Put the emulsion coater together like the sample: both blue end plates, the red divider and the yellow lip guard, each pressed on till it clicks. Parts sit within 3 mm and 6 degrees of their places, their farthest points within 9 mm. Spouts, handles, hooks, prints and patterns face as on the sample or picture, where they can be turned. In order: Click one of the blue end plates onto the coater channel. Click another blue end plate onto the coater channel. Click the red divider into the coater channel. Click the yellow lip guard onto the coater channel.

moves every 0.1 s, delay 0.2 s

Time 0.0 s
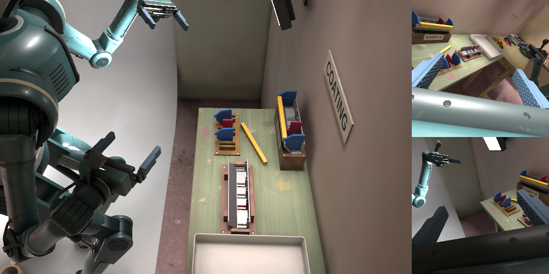C547 R455654396540509591592497460110e386706363 L466651513549516414422463449110e392699549

hold
B501498500
B502493500
B505485500
B507478500
B509473501
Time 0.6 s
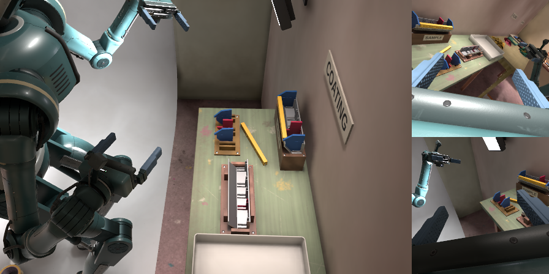C547 R456653394540509591592497460110e386706362 L467651512549516414422463449110e392698548

B510470501
B511468500
B510468500
B510471501
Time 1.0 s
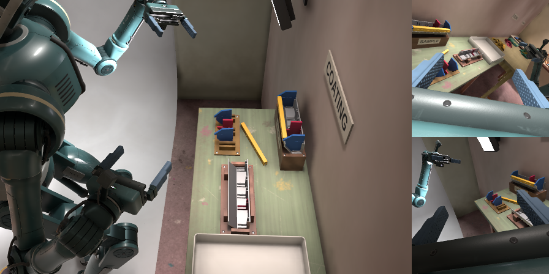C547 R463653383540509591592497460110e393706352 L474651501549516414422463449110e398699538

B509474501
B507479500
B504485500
B502493500
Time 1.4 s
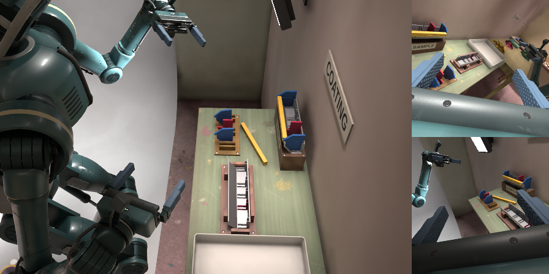C547 R470654372540509591592497460110e400706340 L481651489549516414422463449110e405699526

hold
hold
hold
hold
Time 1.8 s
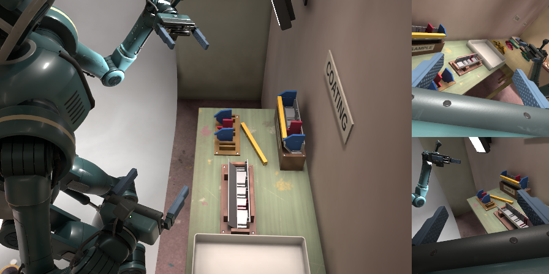C547 R472654369540509591592497460110e402706336 L482651487549516414422463449110e408699522

hold
R509505506499502501460
R519510513498505503460
R528515519498507504460
R534518523497509505460
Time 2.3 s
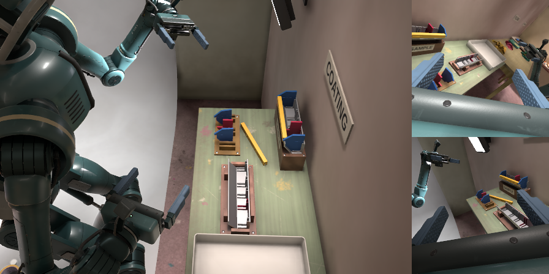C547 R473654370541509591591497459110e402706336 L482651487549516414422463449110e408699522

R538521528496511506460
R539522530496512507460
R539523533495513507460
R537523534495514507460e523505514
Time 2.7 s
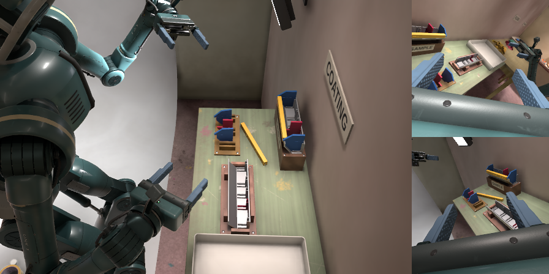C547 R487662381551517584585502448074e406707338 L482651487549516414422463449110e408698522

R535522536495514508463e526507523
R533522539495514508500e529508530
R529521540495515509500e527508538
R523519539495515509500e524507543
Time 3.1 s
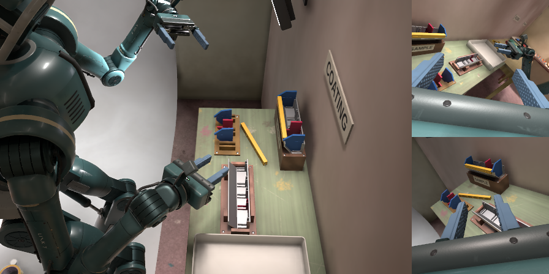C547 R504673396564530571572507431038e416709344 L482651487549516414422463449110e408698522

R514512528496511506500
R506506516498506503500
R502503509499504502500
R502503508499503502500
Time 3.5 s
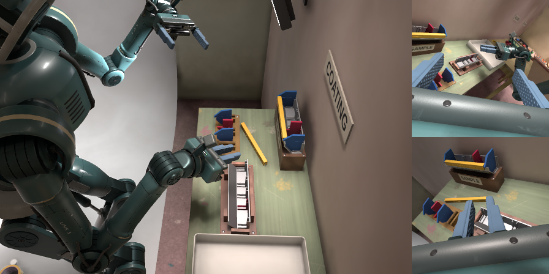C547 R514681411573542554556508418019e425712360 L482651487549516414422463449110e408699522

R502503509499503502500
R502503510499503502500e509497495
R501503510499503502500e515493478
R501499514e528484461
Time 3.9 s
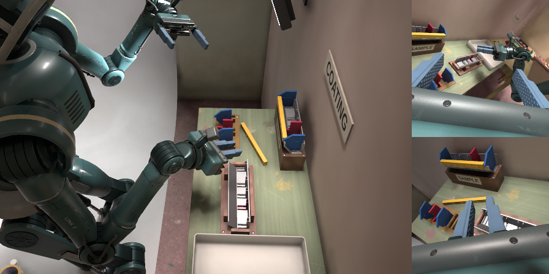C547 R515683415575545549551508415019e427712365 L482651487549516414422463449110e408698522

R500497519e546464440
R499505511499501502500e553443427
R497508511498501503500e554433441
R496506512499501503500e550430463
